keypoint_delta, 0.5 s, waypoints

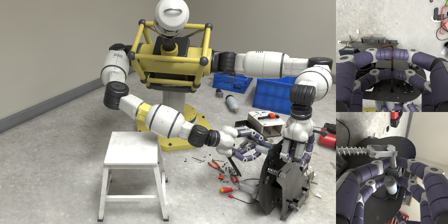R 474 875 1226, 94 29 20, 23 -93 30, 12, tips 29 -15 234, 29 23 235, -29 28 234, -29 -31 234. L 617 838 1059, 15 99 -4, -68 8 -73, 0, tips 30 11 210, 29 -10 211, -29 -10 210, -29 12 210. Camera 1221, 1 49 87, 100 -2 0

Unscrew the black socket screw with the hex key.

R500498499501493504496515497t500521490i500454473m500467487r499538484 L458523460587464591580444588t500486490i500521486m500521486r500479486
